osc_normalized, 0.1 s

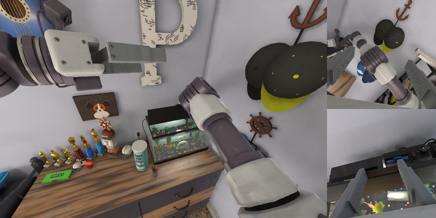R 819 -382 460, 79 0 -61, 0 -100 0, 61. L 397 -68 800, 26 -96 -7, -92 -27 30, 104. Camera 143 -27 829, 83 -27 -49, -31 -95 0

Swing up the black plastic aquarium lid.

[0.000, -0.004, -0.001, 0.000, 0.000, 0.000, -0.38, 0.001, -0.004, 0.000, 0.000, 0.000, 0.000, -1.00]
